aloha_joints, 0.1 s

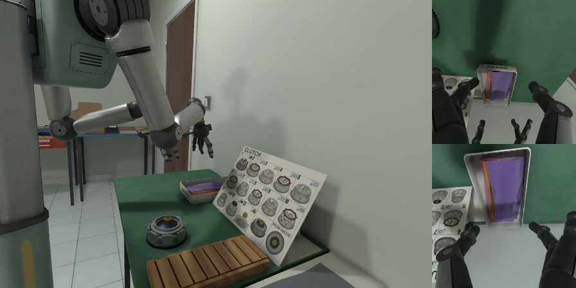R joints 21 2 -20 91 -29 -104 -17, 580 -127 205, 21 -20 -96, 45 89 -9, 89, tips 0 -54 145, 23 102 129, 0 53 147, -23 102 129. L joints 1 0 -39 114 -10 -101 -68, 406 -35 206, 21 -12 -97, 45 89 -1, 89, tips 0 55 145, 23 -102 129, 0 -53 147, -23 -102 130. Torso joints 942. Base. Camera -246 -768 458, 80 57 -19, 59 -81 7
[0.011, -0.001, -0.673, 1.996, -0.180, -1.760, -1.187, 0.71, 0.000, 0.055, 0.145, 0.023, -0.102, 0.129, 0.000, -0.053, 0.147, -0.023, -0.102, 0.130, 0.366, 0.028, -0.351, 1.590, -0.502, -1.813, -0.301, 0.71, 0.000, -0.054, 0.145, 0.023, 0.102, 0.129, 0.000, 0.053, 0.147, -0.023, 0.102, 0.129, 0.942, 0.000, 0.000, 0.000]

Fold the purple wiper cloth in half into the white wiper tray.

[0.014, -0.003, -0.671, 1.992, -0.180, -1.759, -1.189, 0.71, 0.000, 0.055, 0.145, 0.023, -0.102, 0.130, 0.000, -0.053, 0.147, -0.023, -0.103, 0.129, 0.369, 0.028, -0.351, 1.585, -0.502, -1.810, -0.302, 0.71, 0.000, -0.054, 0.145, 0.023, 0.103, 0.130, 0.000, 0.053, 0.147, -0.023, 0.102, 0.129, 0.942, -0.051, 0.027, -0.002]
